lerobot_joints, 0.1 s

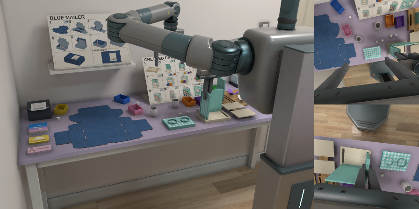R joints 84 10 -96 108 -102 86 -81, 505 54 141, 8 0 -100, 1 100 0, 9. L joints 104 49 -89 113 -77 97 -116, 545 258 337, 0 0 -100, 0 -100 0, 128. Torso joints 764. Base. Camera -877 820 762, 87 -30 -39, -33 -95 1
{"right_j1.pos": 84.3, "right_j2.pos": 10.2, "right_j3.pos": -96.0, "right_j4.pos": 107.8, "right_j5.pos": -102.2, "right_j6.pos": 85.8, "right_j7.pos": -80.8, "right_grip.pos": 7, "left_j1.pos": 103.8, "left_j2.pos": 49.2, "left_j3.pos": -89.3, "left_j4.pos": 112.6, "left_j5.pos": -77.5, "left_j6.pos": 96.6, "left_j7.pos": -115.8, "left_grip.pos": 100, "t1.pos": 764.4, "forward.pos": 0.0, "left.pos": 0.0, "turn_left.pos": 0.0}

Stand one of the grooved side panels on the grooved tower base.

{"right_j1.pos": 84.0, "right_j2.pos": 10.3, "right_j3.pos": -95.7, "right_j4.pos": 106.9, "right_j5.pos": -101.1, "right_j6.pos": 85.6, "right_j7.pos": -81.7, "right_grip.pos": 0, "left_j1.pos": 103.8, "left_j2.pos": 49.2, "left_j3.pos": -89.3, "left_j4.pos": 112.6, "left_j5.pos": -77.5, "left_j6.pos": 96.6, "left_j7.pos": -115.8, "left_grip.pos": 100, "t1.pos": 764.2, "forward.pos": 0.0, "left.pos": 0.0, "turn_left.pos": 0.0}
